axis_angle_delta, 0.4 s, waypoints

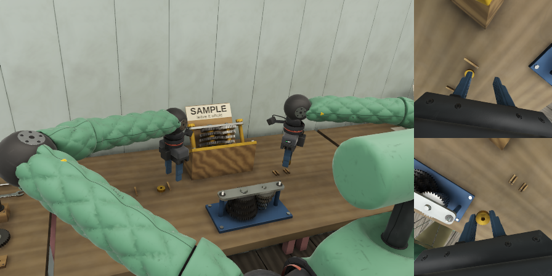R 630 -163 143, 1 0 -100, 72 -69 1, 29. L 738 226 83, 0 0 -100, -92 -39 0, 47. Base. Camera -244 483 768, 83 -32 -47, -33 -94 6

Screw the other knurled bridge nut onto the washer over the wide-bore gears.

right position: -5.9 5.1 0.7; rotation: 0.02 0.06 1.00 9.2; gripper: 1.9
left position: 2.1 4.0 -2.5; rotation: 0.05 -0.02 1.00 2.2
base: 0.0 0.0 0.0
